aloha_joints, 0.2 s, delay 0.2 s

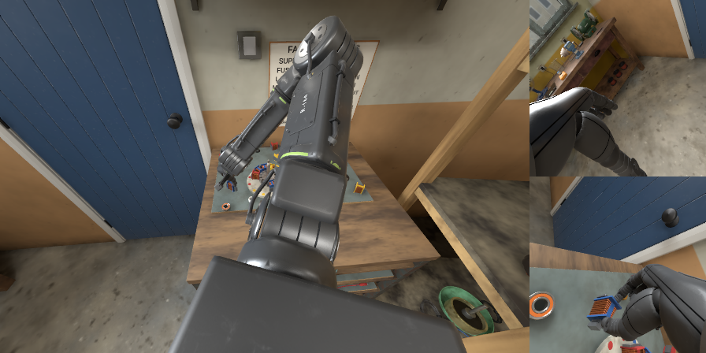R joints 10 122 -53 133 30 -44 95, 313 -510 935, -13 -22 -97, 87 -50 0, 14, tips 13 22 104, 13 58 105, 5 38 53, -8 35 47, -18 35 43. L joints -30 128 25 121 78 -44 66, 504 262 1066, 0 0 -100, -100 0 0, 81, tips 13 10 103, 18 -89 104, 3 -90 105, -11 -90 102, -24 -88 86. Torso joints 731. Base. Head -75 43. Camera 74 -81 1407, 19 -71 -68, -97 -26 0
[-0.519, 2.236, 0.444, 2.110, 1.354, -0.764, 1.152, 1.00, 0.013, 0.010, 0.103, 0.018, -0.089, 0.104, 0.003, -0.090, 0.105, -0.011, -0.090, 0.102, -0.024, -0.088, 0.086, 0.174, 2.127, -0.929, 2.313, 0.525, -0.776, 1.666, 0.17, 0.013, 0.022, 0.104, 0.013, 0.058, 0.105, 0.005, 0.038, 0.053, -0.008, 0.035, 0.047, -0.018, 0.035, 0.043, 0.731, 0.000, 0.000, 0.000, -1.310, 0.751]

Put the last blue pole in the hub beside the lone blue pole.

[-0.518, 2.236, 0.444, 2.110, 1.356, -0.764, 1.151, 1.00, 0.013, 0.010, 0.103, 0.018, -0.089, 0.104, 0.003, -0.090, 0.105, -0.011, -0.090, 0.102, -0.024, -0.088, 0.086, 0.153, 2.124, -0.822, 2.322, 0.775, -1.023, 1.799, 0.00, 0.014, 0.029, 0.102, 0.014, 0.050, 0.103, 0.005, 0.038, 0.053, -0.008, 0.035, 0.047, -0.018, 0.034, 0.044, 0.731, 0.000, 0.000, 0.000, -1.308, 0.751]
